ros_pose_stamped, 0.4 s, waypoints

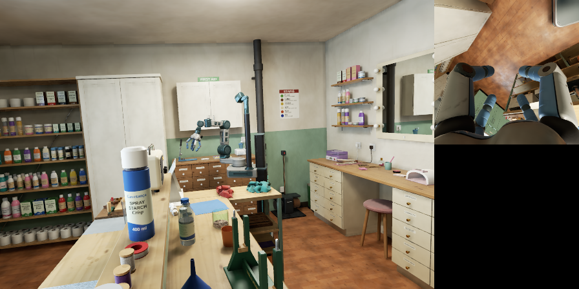R 501 161 288, 35 12 -93, -45 89 -5, 74, tips 0 -46 158, 46 0 157, 0 46 158, -46 0 157. Base. Camera -342 2501 564, 24 -97 -10, -97 -24 -6
pose: {position: {x: 0.5015, y: 0.1610, z: 0.2878}, orientation: {x: -0.231, y: 0.954, z: 0.020, w: 0.189}}
gripper: {position: 0.0738}
thumb: {thumb_x: 0.0000, thumb_y: -0.0464, thumb_z: 0.1577}
index: {index_x: 0.0463, index_y: 0.0000, index_z: 0.1574}
middle: {middle_x: 0.0000, middle_y: 0.0464, middle_z: 0.1575}
ring: {ring_x: -0.0463, ring_y: 0.0000, ring_z: 0.1573}
base: {forward: 0.0000, left: 0.0000, turn_left: 0.000}

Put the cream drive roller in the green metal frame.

pose: {position: {x: 0.5016, y: 0.1616, z: 0.2876}, orientation: {x: -0.232, y: 0.954, z: 0.019, w: 0.188}}
index: {index_x: 0.0463, index_y: 0.0000, index_z: 0.1573}
ring: {ring_x: -0.0464, ring_y: 0.0000, ring_z: 0.1570}
base: {forward: 0.1079, left: 0.0075, turn_left: 0.145}
